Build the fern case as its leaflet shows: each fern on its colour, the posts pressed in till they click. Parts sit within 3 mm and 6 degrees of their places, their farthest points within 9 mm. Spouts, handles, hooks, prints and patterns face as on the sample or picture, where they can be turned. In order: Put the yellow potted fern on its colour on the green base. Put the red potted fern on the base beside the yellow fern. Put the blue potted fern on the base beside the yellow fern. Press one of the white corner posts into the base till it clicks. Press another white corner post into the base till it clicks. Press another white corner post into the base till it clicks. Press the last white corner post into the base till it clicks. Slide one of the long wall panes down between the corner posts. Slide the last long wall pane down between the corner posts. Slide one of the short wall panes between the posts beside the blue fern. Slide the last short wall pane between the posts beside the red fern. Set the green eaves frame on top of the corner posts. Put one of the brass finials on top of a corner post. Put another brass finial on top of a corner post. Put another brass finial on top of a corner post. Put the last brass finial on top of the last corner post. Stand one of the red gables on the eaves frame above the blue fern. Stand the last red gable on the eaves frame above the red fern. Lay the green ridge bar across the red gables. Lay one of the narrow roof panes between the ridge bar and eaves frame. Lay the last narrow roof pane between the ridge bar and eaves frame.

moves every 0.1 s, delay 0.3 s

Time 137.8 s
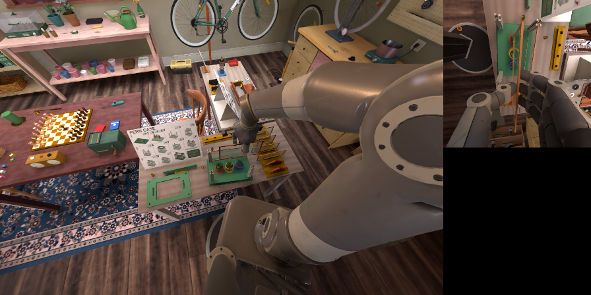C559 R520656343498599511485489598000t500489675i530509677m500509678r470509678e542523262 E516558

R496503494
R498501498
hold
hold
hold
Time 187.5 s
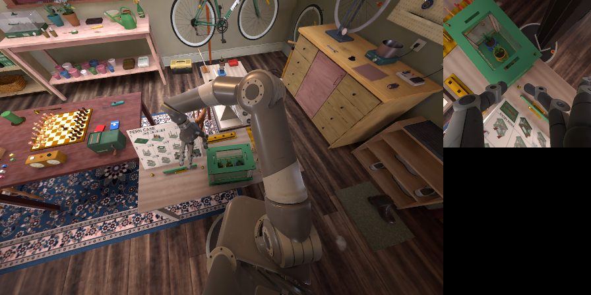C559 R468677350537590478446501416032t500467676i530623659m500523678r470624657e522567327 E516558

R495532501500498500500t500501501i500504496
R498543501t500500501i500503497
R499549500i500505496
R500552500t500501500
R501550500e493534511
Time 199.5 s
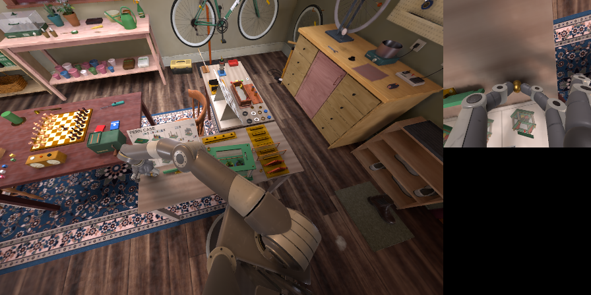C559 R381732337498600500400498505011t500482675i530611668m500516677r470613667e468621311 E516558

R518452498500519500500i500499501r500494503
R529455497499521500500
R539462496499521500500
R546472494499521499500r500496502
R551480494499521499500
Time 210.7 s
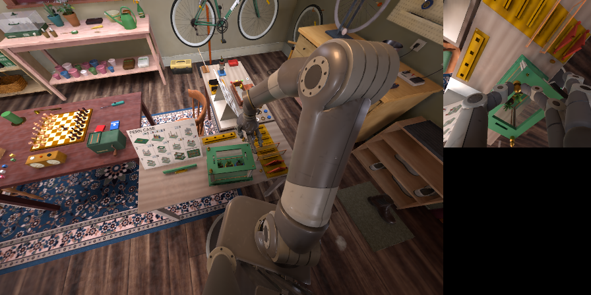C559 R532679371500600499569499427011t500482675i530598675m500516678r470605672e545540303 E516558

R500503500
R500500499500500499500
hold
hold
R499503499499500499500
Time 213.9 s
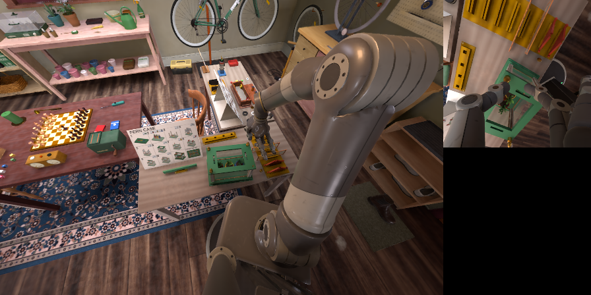C559 R544676363502600499558498418028t500473675i530623659m500525678r470623659e548536297 E516558

R526541477501504500500
R522545481500504500500
R517547485500504500500
R511548490500504500500
R507545494501504499500
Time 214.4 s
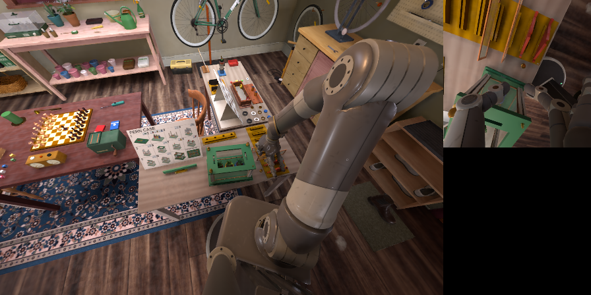C559 R559697348501600498551498414028t500473675i530624657m500525678r470624657e556540301 E516558

R503533497501503499500
R500521499
R500510500
hold
hold
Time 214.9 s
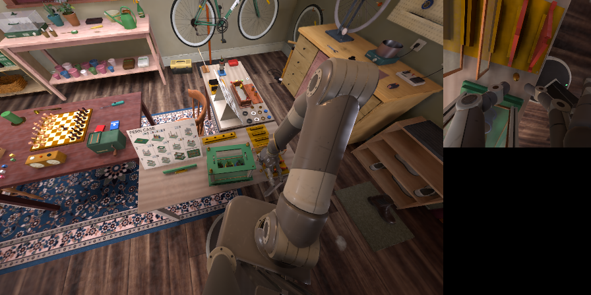C559 R564720344501600498546498411028t500473675i530624657m500525678r470624657e560554318 E516558

R500500500
hold
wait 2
R500505500
R500512500
R500517500
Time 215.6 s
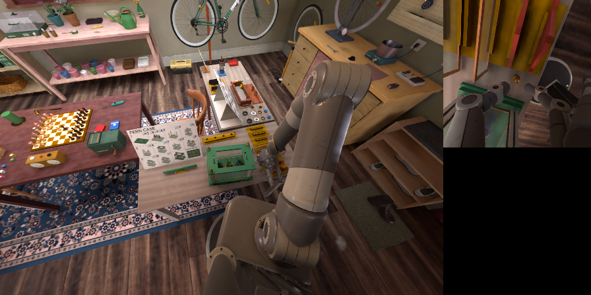C559 R564722344501600499546498411028t500473675i530624657m500525678r470624657e560557320 E516558

R500518500
R500516499
R500512500t500503501m500496500
R500506501t500511501m500488500
R500502500t500511500m500489500
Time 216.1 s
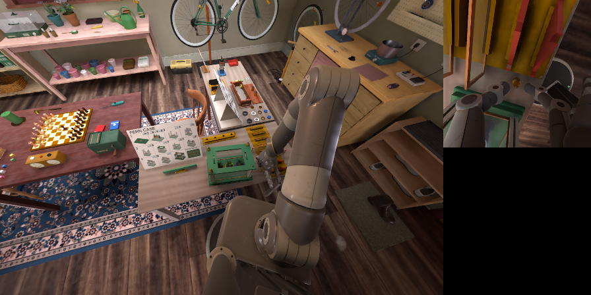C559 R564728344501600498546498411028t500473675i530624657m500525678r470624657e560562324 E516558

R500501499t500503499i500499501m500495498
Rt500506497i500494505m500490495r500497503
R500501500t500510496i500493506m500484493r500493506
Rt500511496i500492506m500484494r500491508
Ri500492506r500492506
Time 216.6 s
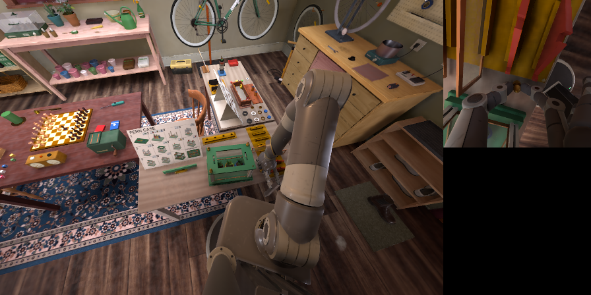C559 R564732344501600499546498411013t500480676i530624657m500517679r470624657e560565327 E516558

Ri500492506r500491506
R500499500i500492505r500494504
R500491500i500492505
R500480499i500492505r500502499
R500467499i500492505
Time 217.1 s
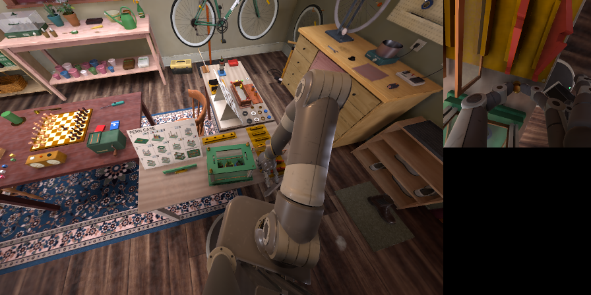C559 R564732344501600499546498411011t500481675i530613666m500515677r470610669e560566327 E516558

R499456500i500492504
R497450499500501501500
R494448497499502501500i500496502
R488449494499503500500i500497501
R480451491e484467458
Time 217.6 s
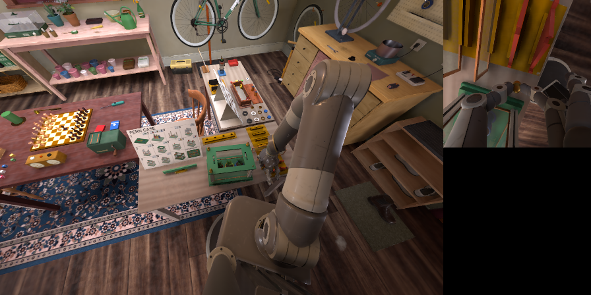C559 R564718344501600499546499411011t500481675i530600674m500515677r470607671e559554317 E516558

R473456488500502500500e483471458
R469461485500503500500e481476459
R466467484e482481462
R468474485499502500500e485486468
R478490490e491495485
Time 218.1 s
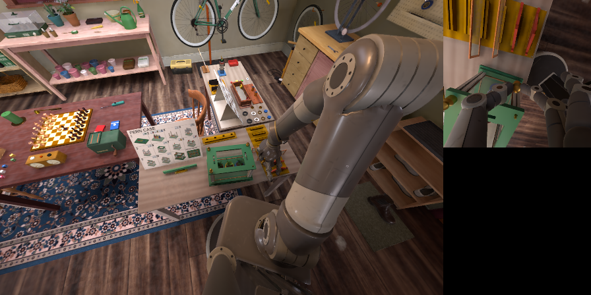C559 R555691340501600499542499409011t500481675i530595676m500515677r470607671e551535294 E516558

R489505495
R496508499
R498504500
R499500499500500501500
R500500499
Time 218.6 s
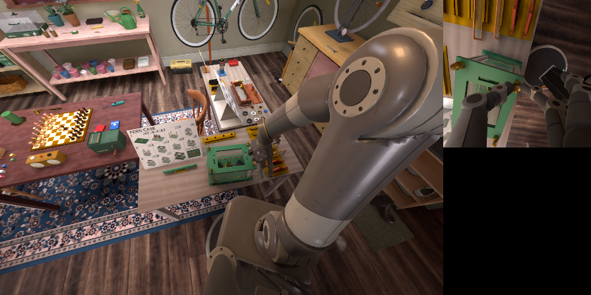C559 R542681334502600499539498408011t500481675i530595676m500515677r470607671e544529282 E516558

hold
hold
hold
R500503500501500500500
R501507501
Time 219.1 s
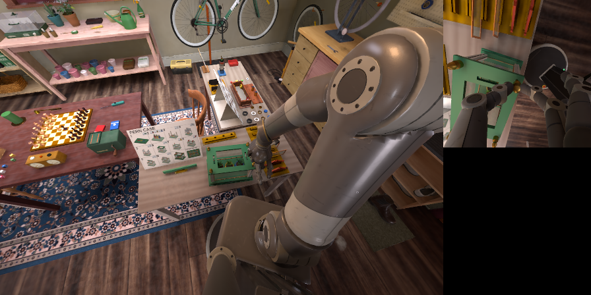C559 R541682334501600499539498408011t500481675i530595676m500515677r470607671e544529283 E516558

R500508500
R500507500
R500507500
R500507500
R500509500
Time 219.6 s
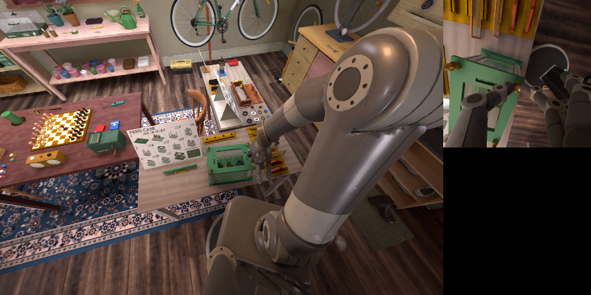C559 R541685334500600499539499408011t500481675i530595676m500515677r470607671e545530285 E516558

R500511500
R500509500
hold
hold
R500504500
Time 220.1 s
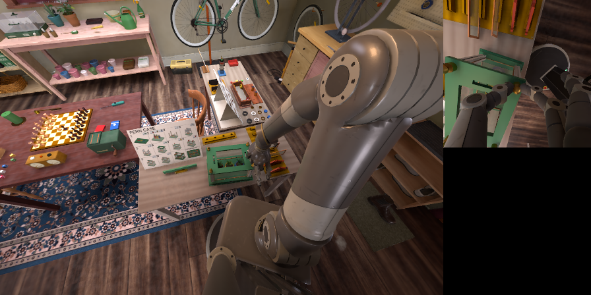C559 R541688334501600499539499408010t500482675i530595676m500515676r470607671e545531289 E516558

R500503500t500507497m500488496
R500502500t500503499m500496499
Rt500499500m500501500
R500501500t500498500m500502500
Rt500497500m500503500
R500500500t500496500m500504500
R500498500t500494500i500514493m500506501r500508494
R500491500i500517491m500505501r500507495
R501483500500501500500t500497501i500516490m500504501r500513490
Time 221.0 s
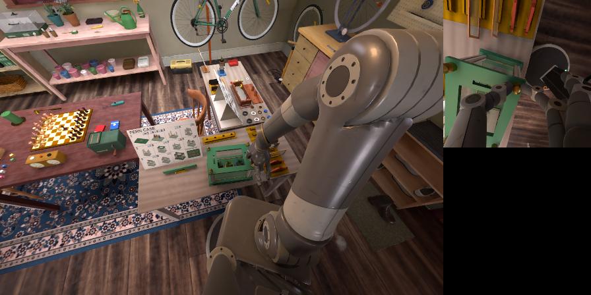C559 R541688334501600499539499408015t500479675i530595676m500518677r470607671e545531288 E516558

R509476502500502500500i500516489
R519476504499502500500t500503501i500514489m500497501r500511491
R531495506498503500500t500505500
R539518509498503499500t500505500i500503497m500495500
R543530511498503499500t500503499i500503497m500496499
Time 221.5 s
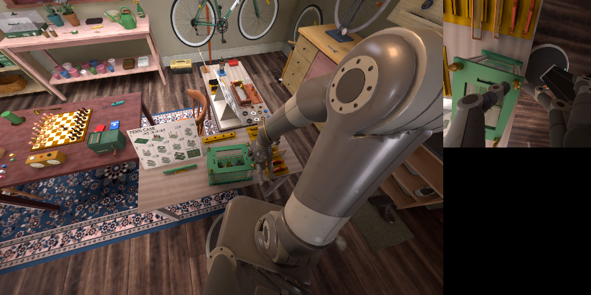C559 R543681334501600500538499407027t500473676i530615665m500524678r470618663e545528282 E516558

R542531510498503499500t500506498i500502498m500491497r500499501
R542531507498503499500t500502499i500504496m500497499r500501499
R541531508499503499500t500505499i500502498m500494498r500499501
R541531509499503499500t500499501i500505496m500504502r500502498e526524529
R540531509498503499500e527526527
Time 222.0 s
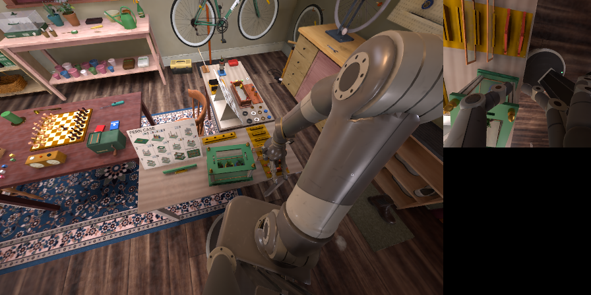C559 R563689338501600495532495406014t500479675i530620662m500517677r470623658e553534293 E516558

R536530508498503499500e524527525
R530529507499503498500i500504496r500503497e519525522
R518524504500502498500e511520517
R507517501500501499500i500503497
R502509500i500503497
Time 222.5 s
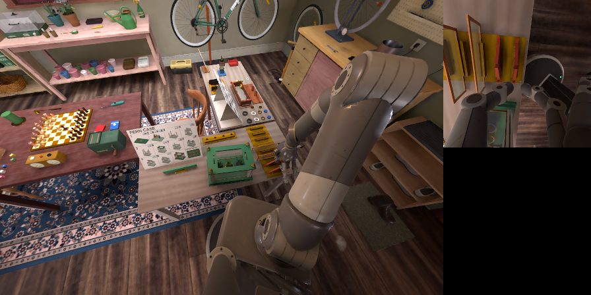C559 R585706343501600491527491404014t500480675i530622660m500518678r470623659e567548309 E516558

R500503500
hold
Ri500503497
hold
hold
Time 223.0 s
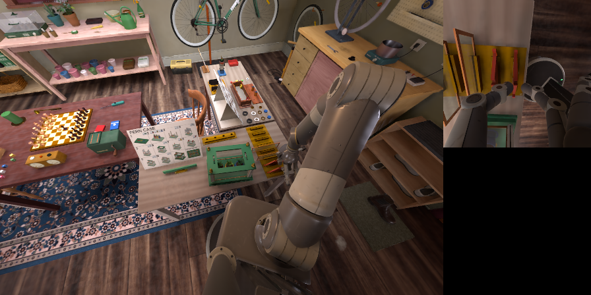C559 R591714344502600491525490404015t500480676i530621661m500518678r470623659e571555314 E516558

R500506499503501501500i500503497
R499512499506501502500
R500517498i500503497
R500519499502500500500i500506494
R499517500
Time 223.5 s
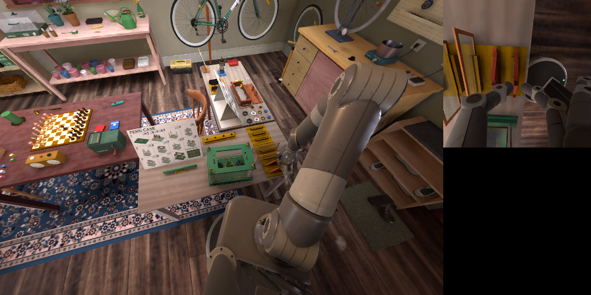C559 R590716344502600494524493403015t500480676i530619662m500518678r470623659e572555314 E516558

R500512500t500504500m500495500r500502498
R501507499m500494500
R500503500500500500500t500505500
R499501501497500499500t500504500i500506495m500494499
R499501502494500499500t500499500m500498499
